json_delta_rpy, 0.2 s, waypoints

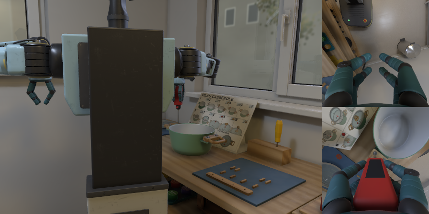R 579 -381 255, -1 0 -100, -86 50 1, 35, tips 18 -26 130, 19 26 130, -19 25 131, -19 -26 131. L 355 281 291, 0 0 -100, -1 100 0, 16, tips 19 16 131, 19 -16 131, -19 -16 131, -19 16 131. Base. Camera -795 90 446, 95 -26 -16, -26 -97 1

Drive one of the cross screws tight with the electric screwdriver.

{"right": {"position": {"x": 0.2, "y": -0.1, "z": -1.4}, "rotation": {"roll": 0.2, "pitch": -0.1, "yaw": 0.0}, "grip": 0.18, "thumb": {"thumb_x": -0.5, "thumb_y": 23.1, "thumb_z": -8.0}, "index": {"index_x": 1.0, "index_y": -36.0, "index_z": -18.0}, "middle": {"middle_x": 1.0, "middle_y": -33.0, "middle_z": -15.0}, "ring": {"ring_x": 1.0, "ring_y": 35.0, "ring_z": -16.0}}, "left": {"position": {"x": 0.3, "y": -0.2, "z": 0.0}, "rotation": {"roll": 0.1, "pitch": 0.0, "yaw": 0.0}, "thumb": {"thumb_x": 0.0, "thumb_y": 0.5, "thumb_z": 0.4}, "index": {"index_x": 0.0, "index_y": -0.2, "index_z": 0.3}, "middle": {"middle_x": 0.0, "middle_y": 0.1, "middle_z": -0.4}, "ring": {"ring_x": 0.0, "ring_y": -0.2, "ring_z": 0.1}}}
